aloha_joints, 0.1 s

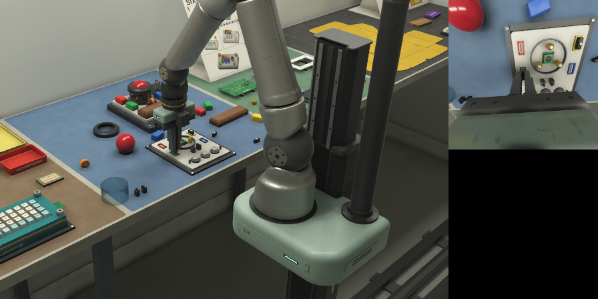R joints 77 14 -8 131 4 35 2, 75 -364 38, 0 0 -100, -100 -1 0, 6. Torso joints 447. Base. Camera 1028 763 883, -62 -61 -50, -71 70 3
[1.348, 0.252, -0.141, 2.289, 0.066, 0.604, 0.027, 0.05, 0.447, 0.000, 0.000, 0.000]

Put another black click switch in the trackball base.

[1.350, 0.262, -0.140, 2.290, 0.069, 0.592, 0.023, 0.06, 0.447, 0.000, 0.000, 0.000]
